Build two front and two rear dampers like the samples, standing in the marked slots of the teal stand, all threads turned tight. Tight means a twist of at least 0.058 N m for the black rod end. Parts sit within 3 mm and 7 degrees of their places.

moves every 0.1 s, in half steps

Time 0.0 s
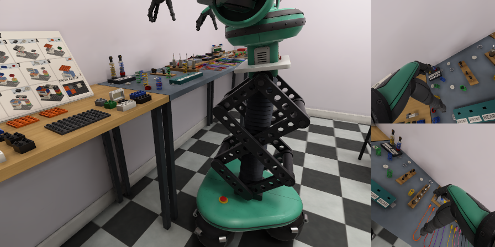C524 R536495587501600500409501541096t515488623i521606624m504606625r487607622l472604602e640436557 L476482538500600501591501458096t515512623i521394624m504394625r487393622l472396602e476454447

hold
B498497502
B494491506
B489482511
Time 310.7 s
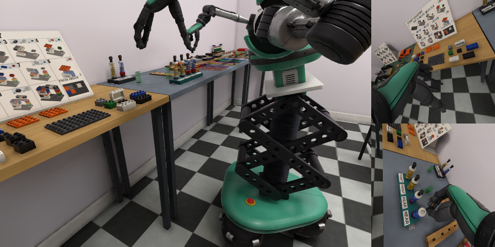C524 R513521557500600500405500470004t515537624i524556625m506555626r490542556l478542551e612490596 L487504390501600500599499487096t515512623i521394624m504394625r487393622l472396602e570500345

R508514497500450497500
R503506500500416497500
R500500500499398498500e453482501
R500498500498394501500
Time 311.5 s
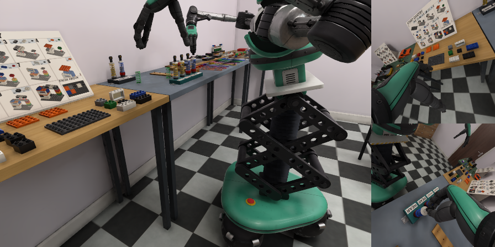C524 R514523556501600500490500401004t515537624i524556625m506555626r490542556l478542551e593485595 L487504390501600500599499487096t515512623i521394624m504394625r487393622l472396602e571499345

hold
hold
hold
R500504500501500502500
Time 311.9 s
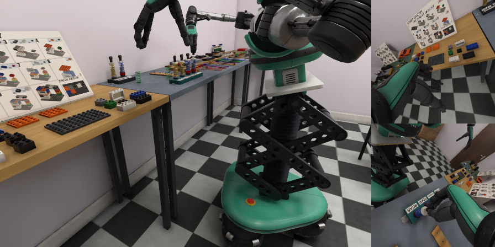C524 R514523556501600500492500400004t515537624i524556625m506555626r490542556l478542551e593485595 L487504390501600500599499487096t515512623i521394624m504394625r487393622l472396602e570499345

R503506500
R503508500
R501508502
R500506500
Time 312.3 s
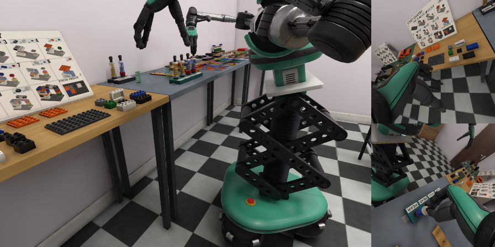C524 R514525557500600500492500400004t515537624i524556625m506555626r490542556l478542551e593486595 L487504390501600500599499487096t515512623i521394624m504394625r487393622l472396602e570499345

R500504500
hold
hold
hold
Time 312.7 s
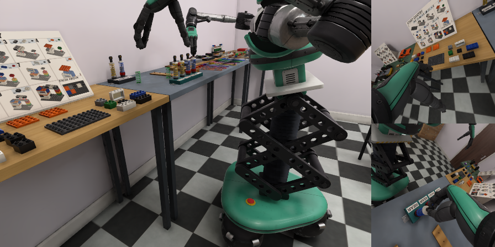C524 R514526557500600500492500400004t515537624i524556625m506555626r490542556l478542551e594486595 L487504390501600500599499487096t515512623i521394624m504394625r487393622l472396602e570499345

R500502500t501511496m500494497r500501500
R500504500500508500500i499495498
R500504500500546500500t501512496
R500500500500588500500
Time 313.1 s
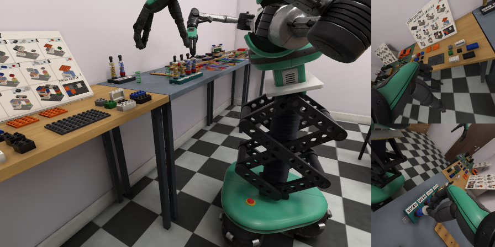C524 R514526557500600501470501404004t515537624i524556625m506555625r490543556l478542551e597487595 L487504390501600500599499487096t515512623i521394624m504394625r487393622l472396602e570499345

R502498499500610500500
R502500499498614501500
R499500498500610503500
R499498498500606503500
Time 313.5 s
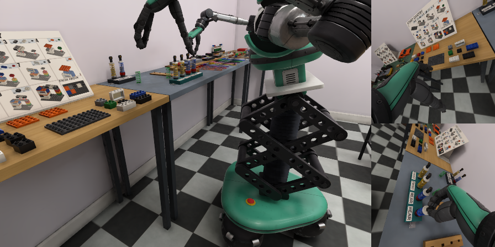C524 R514526556501600501416501446004t515537624i524556625m506555625r490543556l478542551e612491596 L487504390501600500599499487096t515512623i521394624m504394625r487393622l472396602e570499345

R499500498500606503500
R500500500500608500500e487484500 Le501500502
R498500501500612500500
R498500501500614500500e430454498 Le501500502
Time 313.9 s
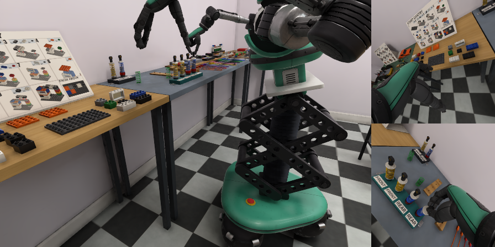C524 R514526556500600499405500531004t515537624i524556625m506555625r490543556l478542551e610488596 L487504390500600500599500487096t515512623i521394624m504394625r487393622l472396602e570499345

R497500500500616500500
R498498501502616499500t501510497i499496499m499495498
R498498501502616499500t500505498i500498499m500498499e386442469
R498500501502614499500t500499500i500500499m501500500e390444458
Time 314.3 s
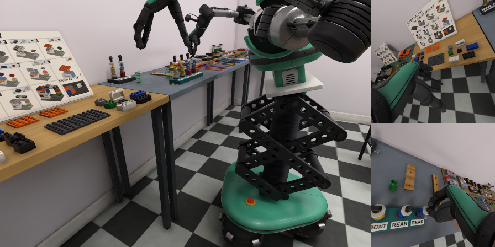C524 R514526557499600499458501591005t515536624i524556625m506555625r490543556l478542551e591478593 L487504390501600500599499487096t515512623i521394624m504394625r487393622l472396602e570499345

R500498500503584498500i500501500m500501500
Rt500499500i500502500m500502500
R503500500500476497500t500498500i500503501m500502500
R503500500499424498500t500496500i500504500m500504500e564520524
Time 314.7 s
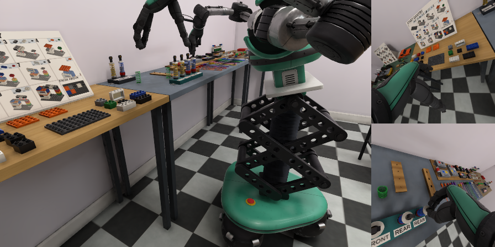C524 R513526557501600500469500595009t515534624i524559625m507558626r490543556l478542551e583474589 L487504390501600500599499487096t515512623i521394624m504394625r487393622l472396602e570499345

R503498500499396498500t500492500i500508500m500510500r500498503l500498504
R502498499500386500500i500507500r500497504l500499503
R502500499500384500500m500505500r500498507l501498506
R503500500500384500500
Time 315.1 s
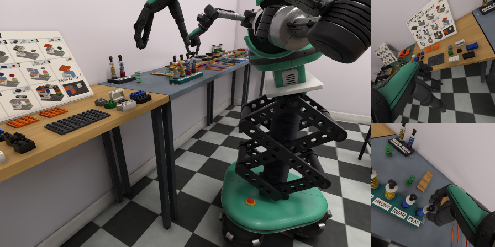C524 R514526556502600500410502543024t515527624i524566625m507567626r490540562l479540556e603484595 L487504390501600500599499487096t515512623i521394624m504394625r487393622l472396602e570499345

R503498500498386501500i500501500r500499503l500500503
R501498502498390501500r500500502l500500502
R501500502498390501500r500500502l500500502
R500500503498390501500e496500501
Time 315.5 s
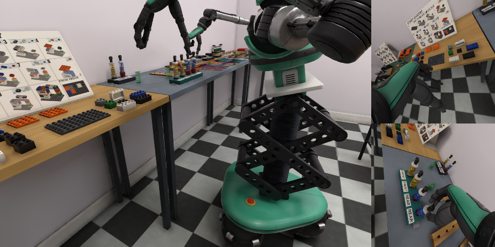C524 R514526556502600501406502465025t515526624i524567625m507566626r490540565l478540559e613491596 L487504390501600500599499487096t515512623i521394624m504394625r487393622l472396602e570499345

R500498503497390502500r500500502 Le497506500
R500498500498388501500e450476500 Le494506502
R500500500497386500500
R498496501498386501500
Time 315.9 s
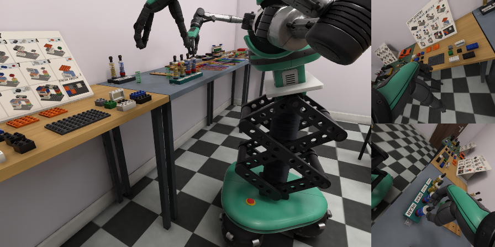C524 R514526557501600500460501408025t515526624i524567625m507566626r490540566l478540559e604487596 L487504390500600500599500487096t515512623i521394624m504394625r487393622l472396602e570500345

R500500500497386500500t500505500i500496500m500494500e403476488
R500500500500386500500
R498500501500410500500t500505500i500496500m500494499
R500500500500452500500t500504500i500495500m500494499
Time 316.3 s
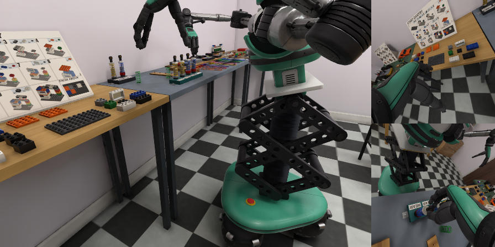C524 R514526557500600500525499403016t515531624i524563625m507561625r490540566l479540559e585483593 L487504390501600500599499487096t515512623i521394624m504394625r487393622l472396602e570500345

Rt500504500m500495500
Rt500504500i500495500m500495500
Rt500504500i500495500m500495500
Rt500504500i500495500m500495500
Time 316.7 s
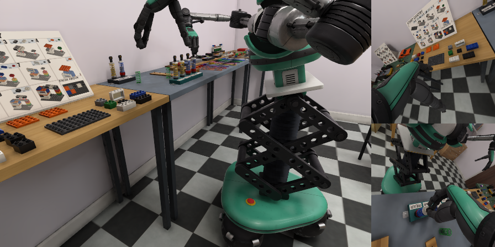C524 R514526557500600500531500405006t515535625i524557626m507555626r490540566l479540559e584483592 L487504390501600500599499487096t515512623i521394624m504394625r487393622l472396602e570500345

R498500501502508499500t500499500i500495500m499500500
R500500500502546499500t500504499i500499500m499498499e540498513
R500502500500588500500t501510497i499498499m499496498r500500498l500500499
R503500500500610500500t502516495i499496498m500493497r500500497l500500497
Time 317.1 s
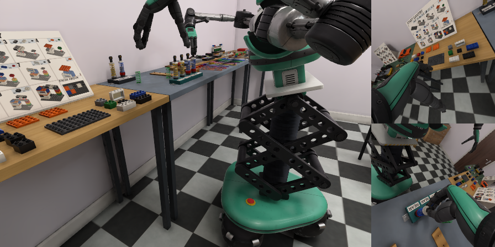C524 R514526557501600501490501401004t515536624i524555626m506555626r490540565l478540559e591484594 L487504390501600500599499487096t515512623i521394624m504394625r487393622l472396602e570500345

R503500500500610500500t502517494i498494497m500492496l501500497
R500498497498584501500i498493497m499491496r500500497
R499498498500556503500r500500497l501501498
R499498498500542503500l500500498
